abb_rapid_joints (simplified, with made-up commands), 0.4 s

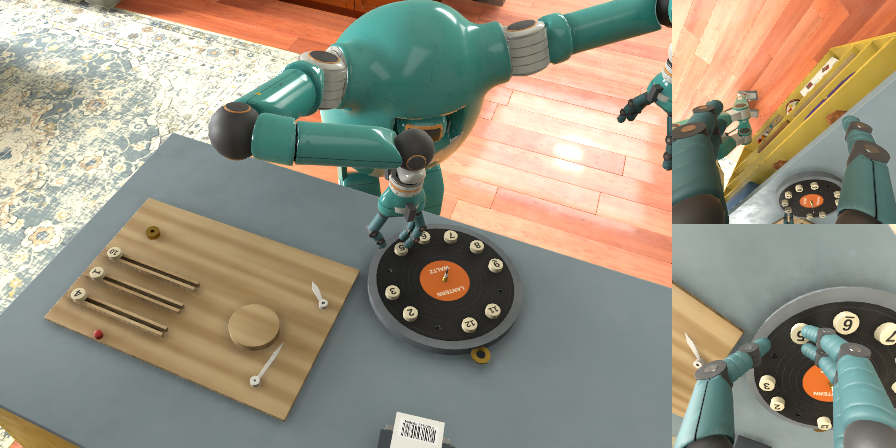R joints 127 72 -86 126 -76 86 166, 410 -161 67, 1 -8 -100, -7 99 -8, 34, tips 0 -24 145, 12 28 150, -12 28 150. L joints 138 112 -84 119 -65 105 39, 371 382 185, 0 0 -100, 100 -2 0, 126, tips 0 75 145, 12 -74 147, -12 -74 146. Torso joints 373. Base. Camera 1119 -456 986, -64 16 -75, 24 97 0
T_ROB_R: MoveAbsJ [127.3,71.6,-85.6,125.5,-75.5,86.2,165.9], v10, fine, tool0;
T_ROB_R: g_MoveTo 34.2;
T_ROB_R: Set_thumb [0.0,-23.6,145.3];
T_ROB_R: Set_index [11.5,27.6,150.1];
T_ROB_R: Set_middle [-11.5,27.8,150.0];
T_ROB_L: MoveAbsJ [137.5,111.9,-83.7,119.3,-64.7,105.3,38.5], v10, fine, tool0;
T_ROB_L: g_MoveTo 126.1;
T_ROB_L: Set_thumb [0.0,75.2,145.3];
T_ROB_L: Set_index [11.5,-74.1,146.6];
T_ROB_L: Set_middle [-11.5,-73.7,146.4];
Set_torso [372.6];
Set_base [0.0,0.0,0.0];

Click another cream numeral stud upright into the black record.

T_ROB_R: MoveAbsJ [126.4,87.6,-83.0,130.9,-73.2,89.0,148.2], v200, fine, tool0;
T_ROB_R: g_MoveTo 29.7;
T_ROB_R: Set_thumb [0.0,-23.3,145.4];
T_ROB_R: Set_index [11.5,22.5,146.7];
T_ROB_R: Set_middle [-11.5,22.7,146.6];
T_ROB_L: Set_index [11.5,-73.3,146.2];
T_ROB_L: Set_middle [-11.5,-73.7,146.3];
Set_base [0.0,0.1,0.0];
